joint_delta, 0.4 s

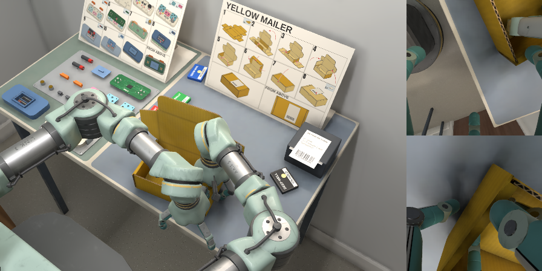R joints 84 23 -88 87 -130 110 108, 535 -94 22, -1 0 -100, -17 99 0, 44, tips 0 -30 146, 26 15 146, -26 15 147. L joints 91 -5 -91 96 -133 112 75, 414 -121 67, 15 1 -99, 97 18 15, 135, tips 0 77 146, 65 -37 146, -65 -37 146. Torso joints 292. Base. Camera 24 -425 1015, 52 36 -78, 57 -82 0

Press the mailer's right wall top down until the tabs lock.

R500501501505499501503501t500500500i500500500m500500500 L506504520468555512454485t500477504i500500500m500500500 B500500500
